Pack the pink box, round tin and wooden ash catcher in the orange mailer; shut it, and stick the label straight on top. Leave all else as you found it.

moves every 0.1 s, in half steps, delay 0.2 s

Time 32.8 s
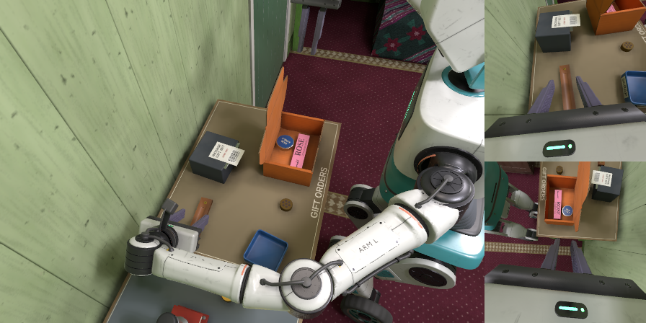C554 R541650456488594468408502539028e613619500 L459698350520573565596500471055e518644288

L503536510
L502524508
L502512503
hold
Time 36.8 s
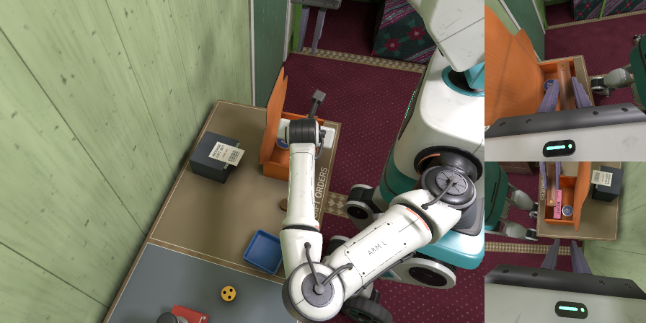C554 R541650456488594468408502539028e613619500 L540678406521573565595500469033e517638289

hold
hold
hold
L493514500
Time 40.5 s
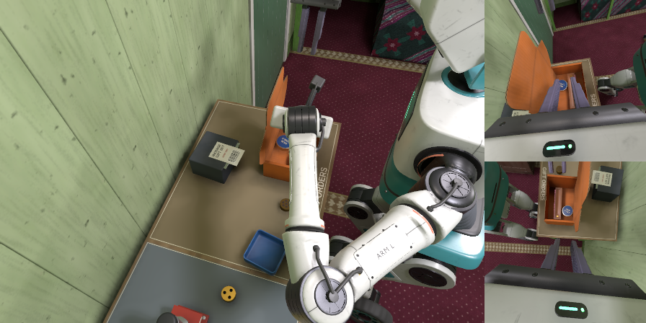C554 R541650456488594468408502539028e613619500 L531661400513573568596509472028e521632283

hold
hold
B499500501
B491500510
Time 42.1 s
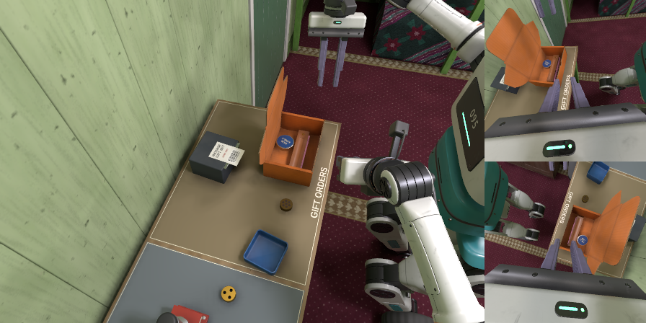C554 R550650420497594466401502515028e608619481 L554660365495573568599510497028e575631248

hold
R493500509501502502500 L482500501
R486500520501504506500 L462498502498502501500
R475500536503506512500 L432496503496506505500
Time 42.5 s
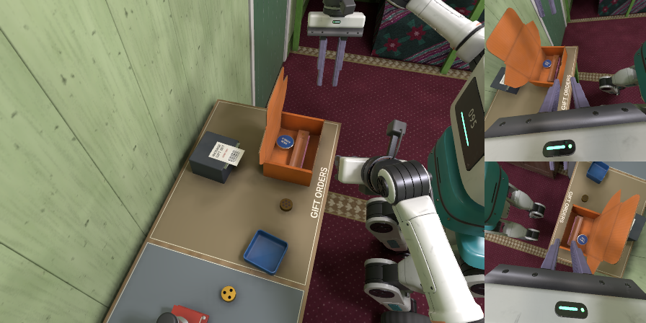C554 R550650421496594467401501515028e608619482 L553660365495573568599510497028e575632249

R465502551505508516500 L407496504494508506500
R457502565508512518500 L394496505492508507500
R453502570511514519500 L391496504490510511500
R452506568515514517500 L391496504486512515500e458482559
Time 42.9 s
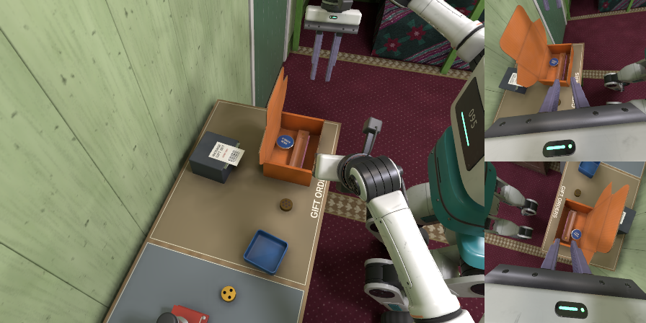C554 R543650432484594471403490521028e612620485 L535659365496575566599513490028e567632256

R452512561514514512500 L392498506483512519500
R454520548514512508500 L397506514481514518500
R458526534512510505500 L408512524479516515500
R468524521508506502500 L435516527483514510500
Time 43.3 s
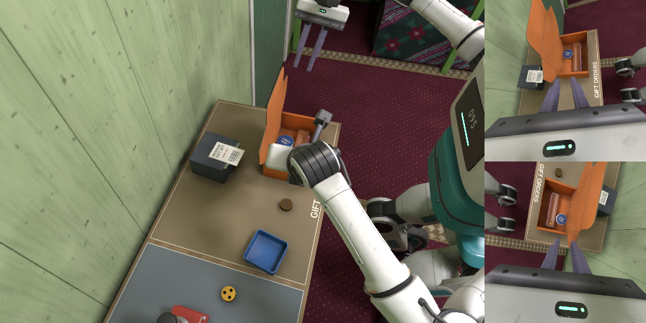C554 R534652444473594481407479529028e613621485 L514659366494581559596521480028e558628271

R483516510504504500500 L465514523490508506500
R493508504 L487508513
hold
L498500501498500501500
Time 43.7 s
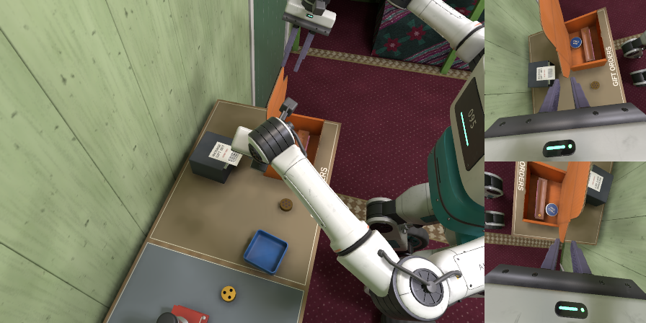C554 R528656448471595487408477531028e610621484 L503662371495586550592523469028e553626284

hold
hold
R499506498501500497500 L499508503499500498500
R497518495498500492500 L501516509498500492500
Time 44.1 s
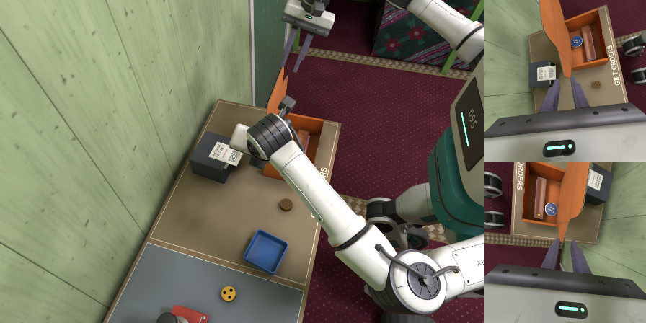C554 R528657448471595487408476531028e611621484 L502662372495587550592524469028e553626284

R495534491495500484500 L503530517495500484500
R495546491492500479500 L503542521493500481500
R495550491492500479500 L506546522492500479500
R497546490493500481500 L507542519492500479500
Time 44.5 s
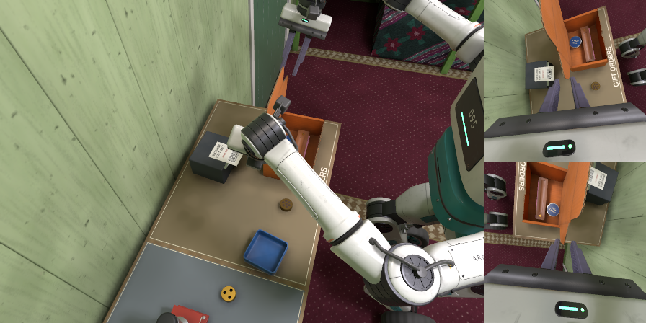C554 R527661446479597485406485532028e606623481 L503667374502588547594515468028e551628291

R499534494495500484500 L506530515495500484500
R498522497497500490500 L503520510497500490500
hold
R502502499 L501502502
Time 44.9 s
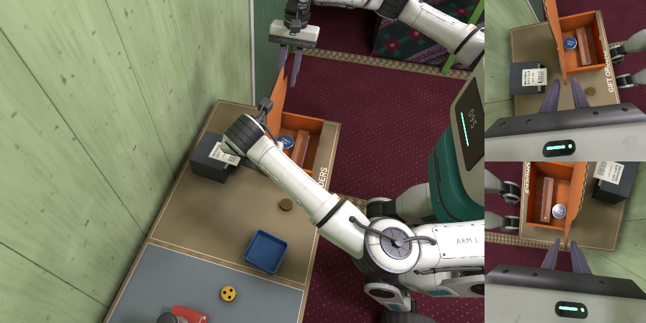C554 R526670445492598480405499532028e601626476 L504674378514589543595501468028e550630301

L500500500
R500500500500500500472 L500500500500500500472
hold
hold
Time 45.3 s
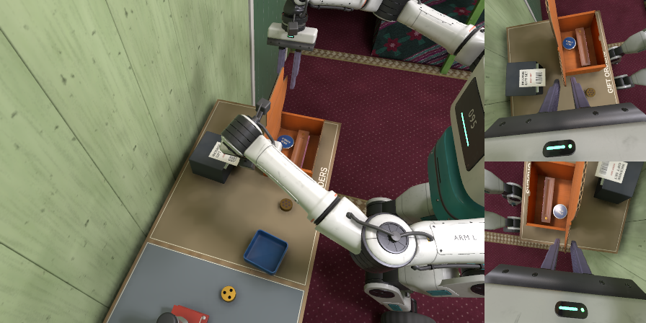C554 R526671445493598480405500532028e601626476 L504675378515589543595500468028e550630301

hold
hold
hold
hold
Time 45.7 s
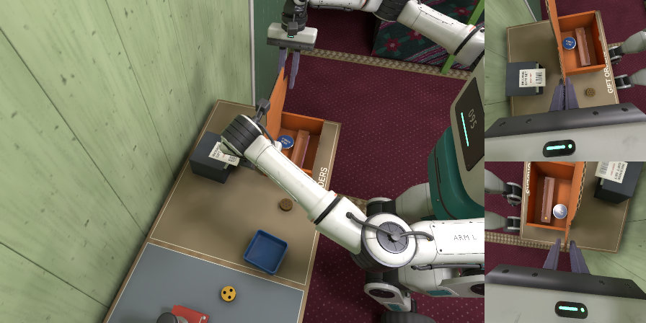C554 R526671445493598480405500532003e601626476 L504675378515589543595500468002e550630301

hold
R502500499500504500500 L500498500500496500500
R503498498501510502500 L503498498501490502500
R508496498501518502500 L508496498502482503500
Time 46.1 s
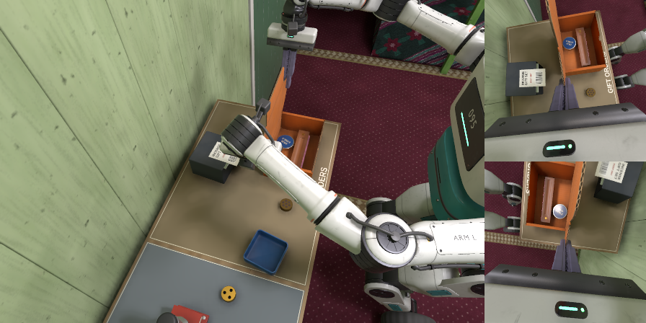C554 R527671445493598480406500534002e601626476 L504675378514589543595500470002e550630301

R511494498502526503500 L512494497502472503500
R512496497500532504500 L514494501502466503500
R512498497500536504500e524492521 L516498504502464503500
R509500499500538504500 L516500507504464502500
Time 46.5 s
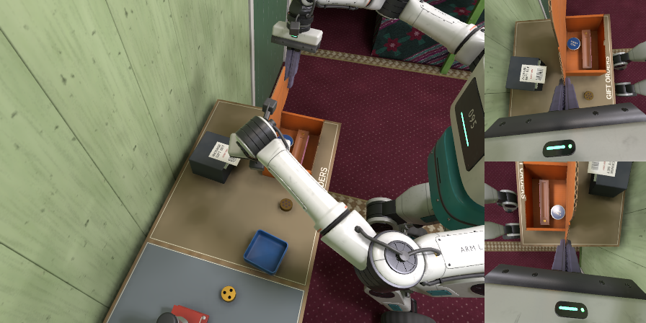C554 R529670444487598482413497549002e605626480 L506674378503589546599503487002e551630291

R509500499500538504500 L514502508505464504500
R508502498500538504500 L513502511505464504500
R506502499500538504500 L513500513504464502500e507484484
R504502500499536503500 L512502516504464502500
